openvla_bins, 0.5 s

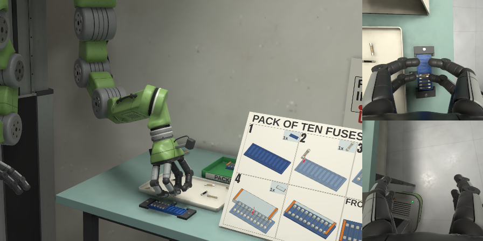R -438 193 1262, 50 86 4, -51 33 -79, 126, tips 18 -74 147, 18 74 147, -18 74 147, -18 -74 147. L -11 195 1372, 24 97 -3, -54 10 -84, 14, tips 18 17 129, 18 -13 128, -18 -20 131, -18 20 131. Base. Camera 590, 4 -96 -26

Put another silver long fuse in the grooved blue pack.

128 128 128 128 128 128 255 128 128 128 128 128 128 128 128 128 128 128 128 127 133 124 128 117 124 28 128 128 128 128 128 128 128 128 128 128 128 128 128 128 128
